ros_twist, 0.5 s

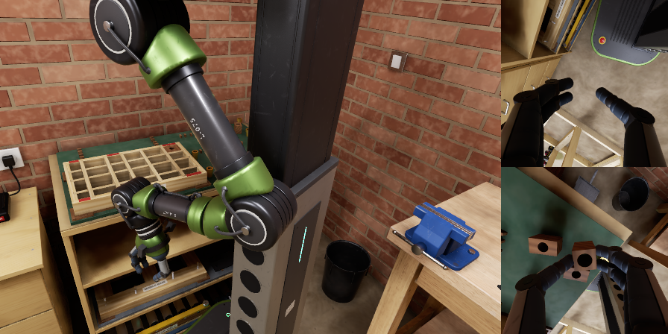R 232 -521 964, 2 -7 -100, -95 -30 0, 27, tips 0 -22 144, 12 22 146, -12 22 147. L 133 228 835, 20 3 -98, -97 -15 -21, 32, tips 0 25 145, 12 -24 146, -12 -24 146. Base. Camera -417 563 1513, 51 -70 -49, -78 -62 7

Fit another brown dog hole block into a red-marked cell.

right_twist: {linear: {x: 0.108, y: 0.237, z: 0.022}, angular: {x: 0.00, y: 0.00, z: 0.31}}
right_gripper: {position: 0.012}
right_thumb: {thumb_x: 0.000, thumb_y: 0.000, thumb_z: 0.000}
right_index: {index_x: 0.000, index_y: 0.000, index_z: 0.000}
right_middle: {middle_x: 0.000, middle_y: 0.000, middle_z: 0.000}
left_twist: {linear: {x: 0.000, y: 0.001, z: 0.000}, angular: {x: 0.00, y: 0.00, z: 0.00}}
left_gripper: {position: 0.032}
left_thumb: {thumb_x: 0.000, thumb_y: 0.000, thumb_z: 0.000}
left_index: {index_x: 0.000, index_y: 0.000, index_z: 0.000}
left_middle: {middle_x: 0.000, middle_y: 0.000, middle_z: 0.000}
cmd_vel: {linear: {x: 0.000, y: 0.000}, angular: {z: 0.000}}
